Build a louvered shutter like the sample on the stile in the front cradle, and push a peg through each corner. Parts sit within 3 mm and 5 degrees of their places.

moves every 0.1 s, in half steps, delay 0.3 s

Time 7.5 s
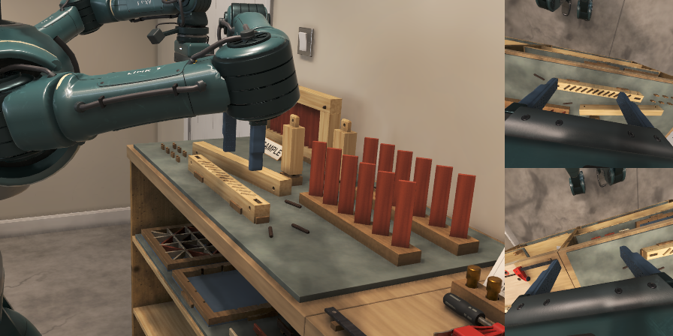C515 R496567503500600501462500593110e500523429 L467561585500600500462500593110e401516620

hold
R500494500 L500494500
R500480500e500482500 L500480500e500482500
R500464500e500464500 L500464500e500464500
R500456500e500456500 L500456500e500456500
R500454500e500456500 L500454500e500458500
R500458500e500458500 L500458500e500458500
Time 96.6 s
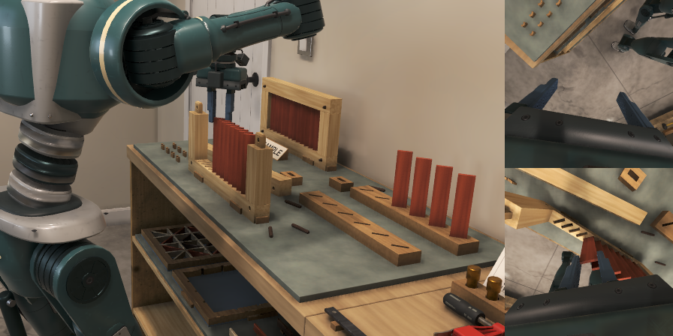C515 R481576620500600500594500466031e520510556 L396556662500600500456500410110e324520648

hold
hold
hold
hold
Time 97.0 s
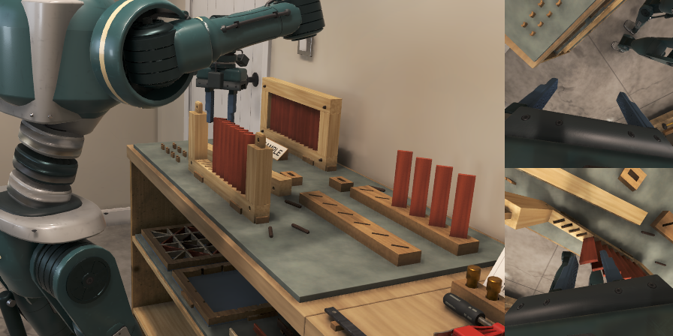C515 R481577620500600500594500466042e520510556 L396557663500600500456500410110e324520648

hold
hold
R502474498
R511450495
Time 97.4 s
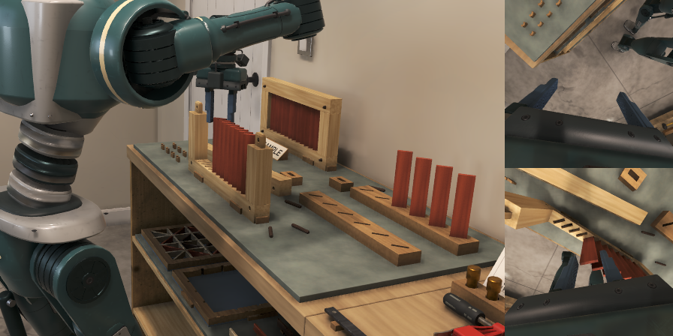C515 R481577620500600500594500466042e520510556 L396556663500600500456500410110e324520648

R543448484
R575462470
R592478462
R596490461500498500503
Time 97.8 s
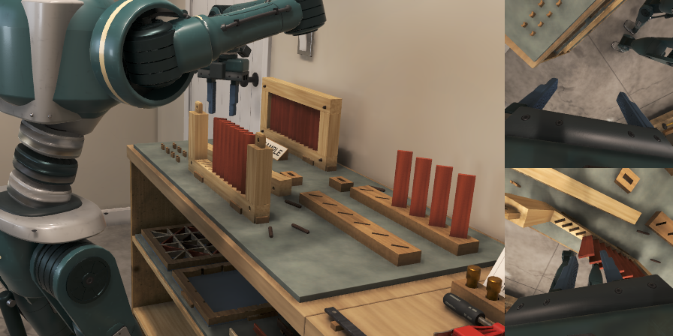C515 R486568618500600500594500466042e522507552 L396557663500600500455500410110e324520648

R596496461
R599500459
R599504459e518504444
R601504460
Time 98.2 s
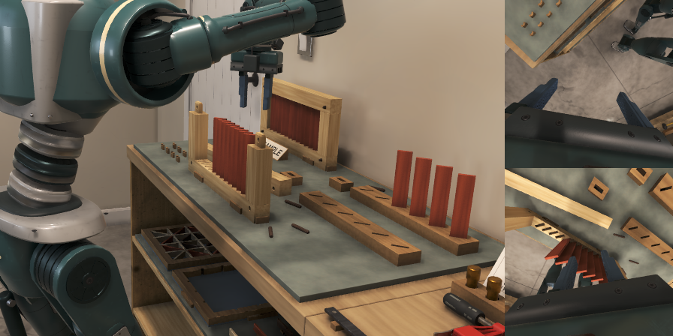C515 R507565610500600500594500467045e529508538 L396556663500600500455500410110e324520648

R596504461
R596506461500500500503
R600506462
R600504462
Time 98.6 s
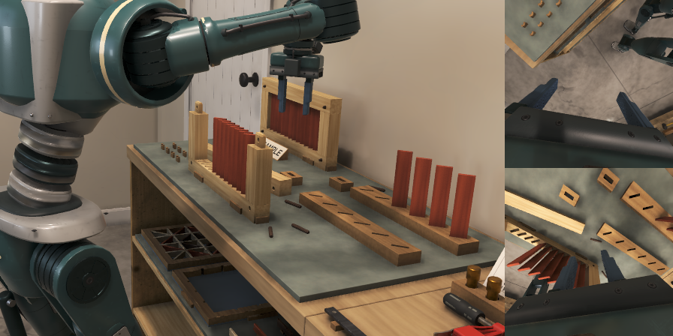C515 R529566601500600500594500467045e533510526 L396556662500600500456500410110e324520648

R598506463
R598506463
R598510463
R598514463
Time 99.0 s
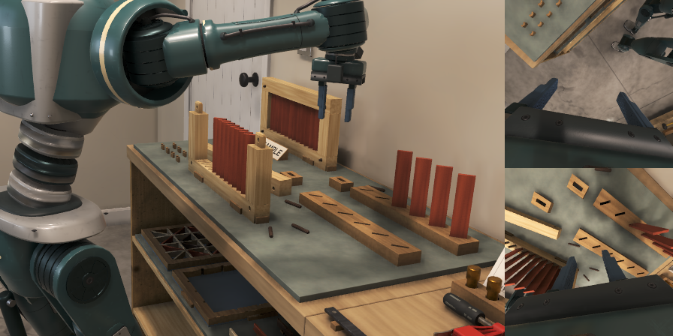C515 R551567593499600501594501466048e534513519 L396556662500600500456500410110e324520648

R596518465
R592524466
R568530475
R538532485
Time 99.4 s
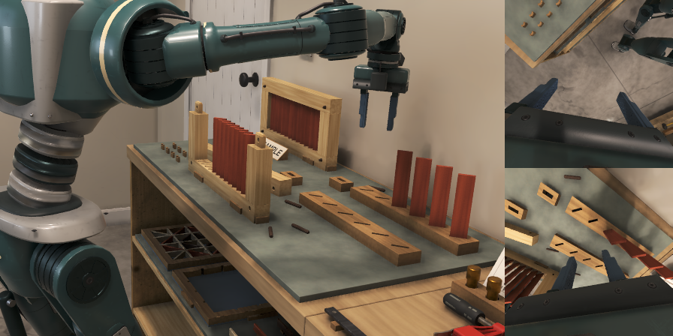C515 R573570584499600500594501466048e535516520 L396556662500600500456500410110e324520648

R517522494
R506506501
hold
hold
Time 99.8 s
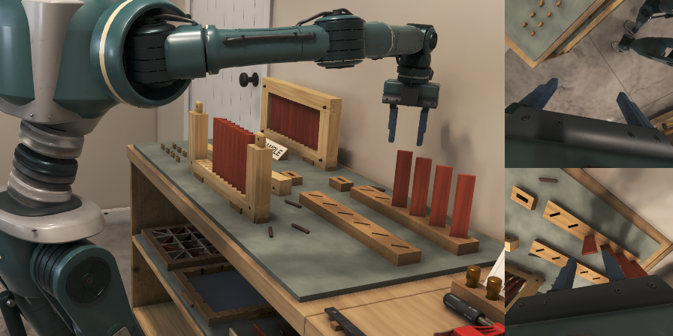C515 R583576580499600500594501466048e535520523 L396556663500600500456500410110e324520648

hold
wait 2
R498514500500502498500
R498526502500502498494
R498530502
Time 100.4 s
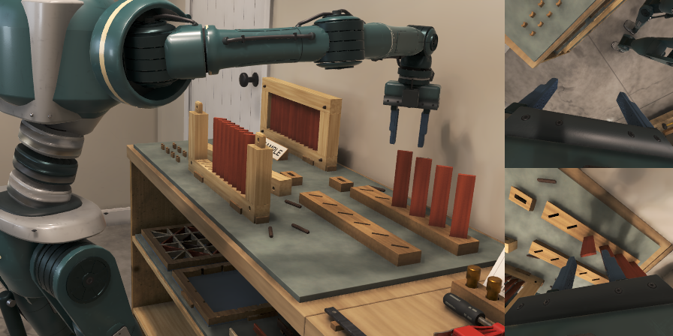C515 R584576581500600500594500466048e535520523 L396556663500600500455500410110e324520648

R500524502
R500514500
hold
hold
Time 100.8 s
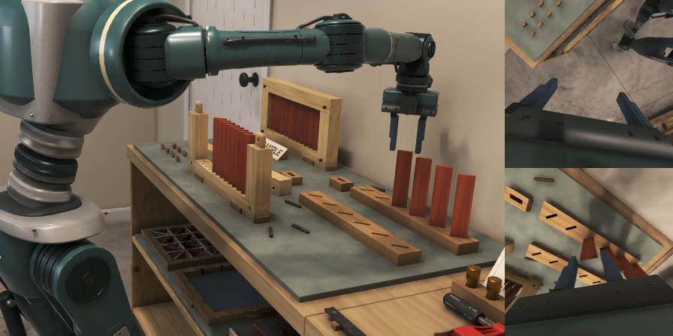C515 R583581581501600500594500466042e535522523 L396556663500600500455500410110e324520648

R500500500500500500460
R500500500500500500460
R500500500500500500463
hold
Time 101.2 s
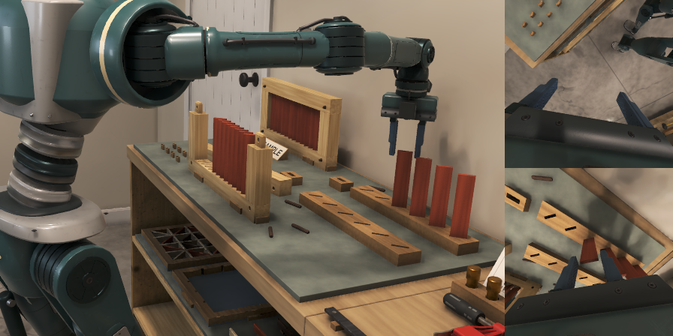C515 R583582581501600500594500466037e535522523 L396556663500600500455500410110e324520648

hold
hold
R500472500e498480500
R498444502
R489428507
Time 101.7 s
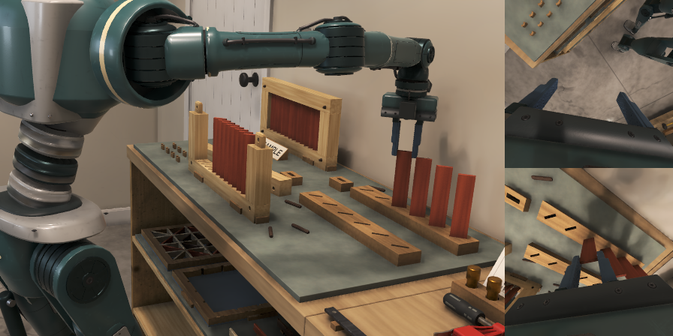C515 R583582581501600500594500466031e535522523 L396556663500600500455500410110e324520648

R474428514
R447444531
R421464547
R410480554
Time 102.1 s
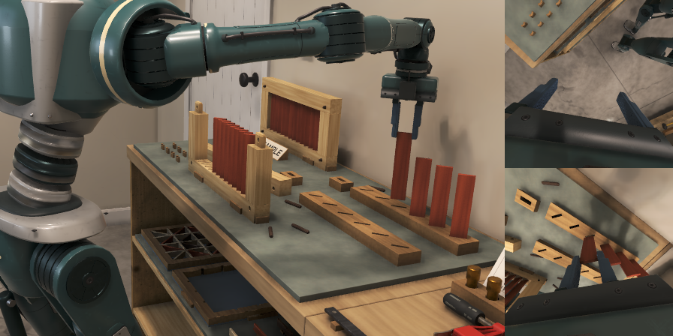C515 R580568582501600501594499466031e534515522 L396556663500600500456500410110e324520648

R408488554
R408494554
R408496554500500502500
R407498556e491488537
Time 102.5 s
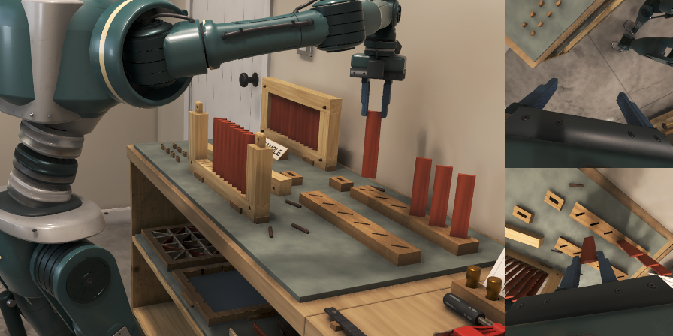C515 R561563593501600500594499466031e534512523 L396557663500600500456500410110e324520648

R407502558e488488543
R405504555e486488544
R406506553
R403506545
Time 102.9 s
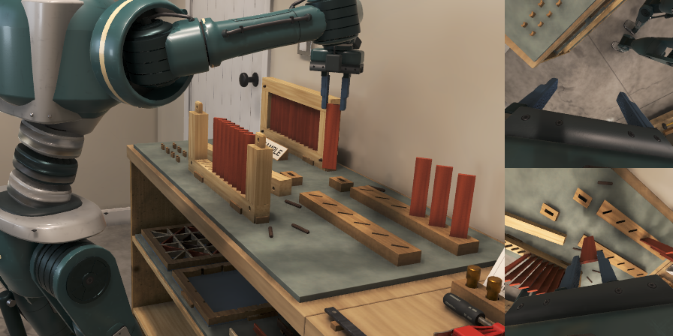C515 R541562605501600500594499466031e532509531 L396556663500600500456500410110e324520648

R400506536
R397504532
R397500528
R395500528
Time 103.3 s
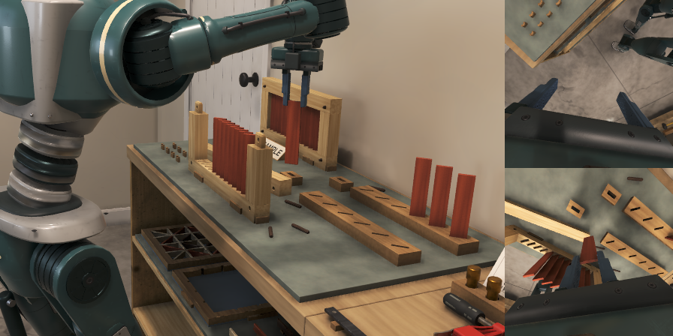C515 R519564615501600500594500466031e528508541 L396556663500600500455500410110e324520648

R395504526
R395510526
R404516525
R429526518e472502539
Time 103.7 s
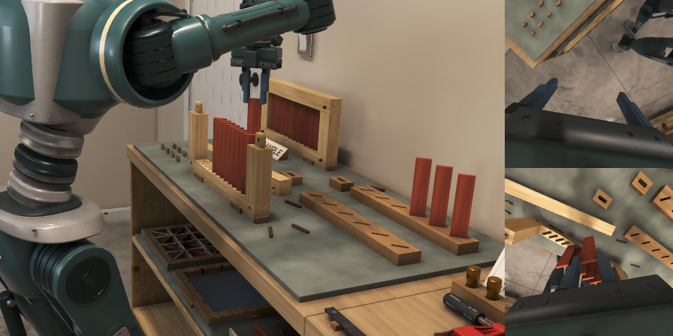C515 R495564621500600500594500466031e522506551 L396556663500600500455500410110e324520648

R456532510e482506526
R481520503
hold
hold
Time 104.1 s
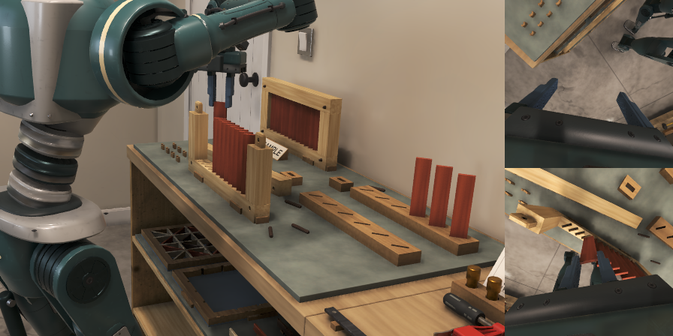C515 R479569625500600500594500466031e516507560 L396556663500600500455500410110e324520648

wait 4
R502508502
R502516502
R500518500
R498518500
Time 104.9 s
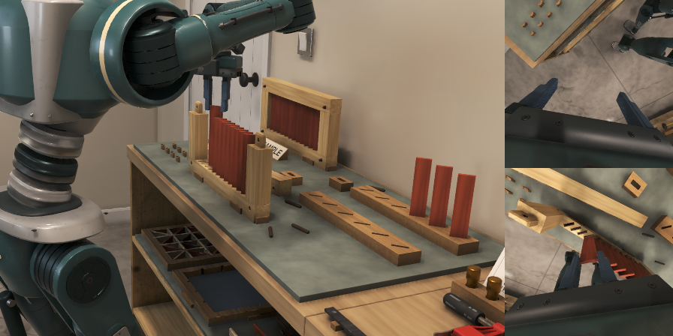C515 R479570625500600500594500466031e516508560 L396556662500600500455500410110e324520648

R500520500
R500520500
R500512500
hold
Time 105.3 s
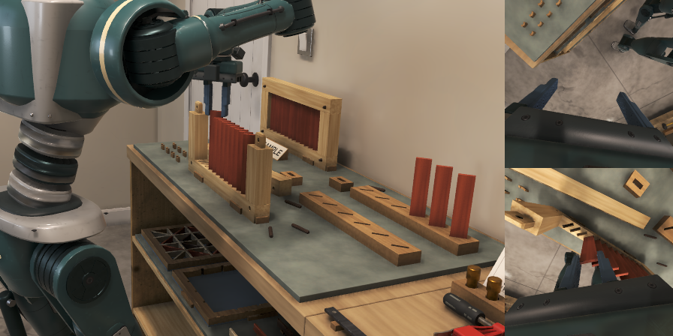C515 R479574625500600500594500466031e516510561 L396556662500600500456500410110e324520648

R500502500
hold
R500502500500498500511
hold
hold
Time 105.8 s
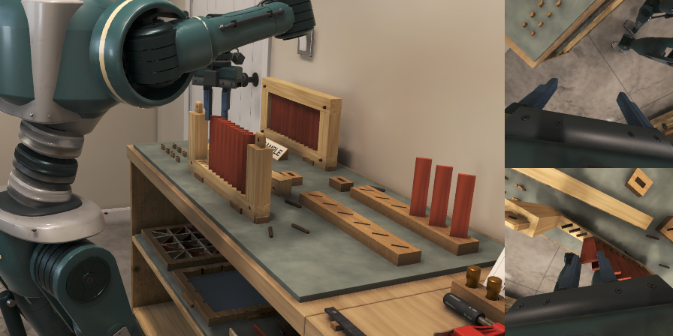C515 R479576625500600500594500466031e516510561 L396556662500600500456500410110e324520648

hold
hold
hold
R504472499
